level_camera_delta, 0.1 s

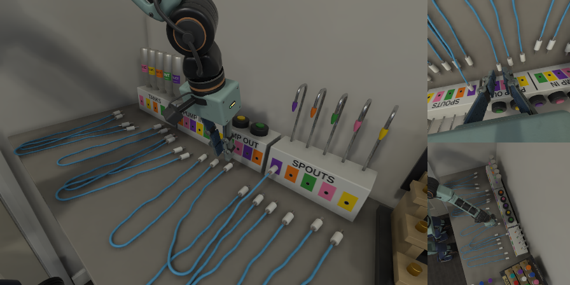R 38 280 430, 23 93 29, -79 0 62, 19. Base. Camera 1227, 3 52 85, 100 -6 0

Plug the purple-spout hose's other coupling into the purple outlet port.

R501505501500500500500 B500500500
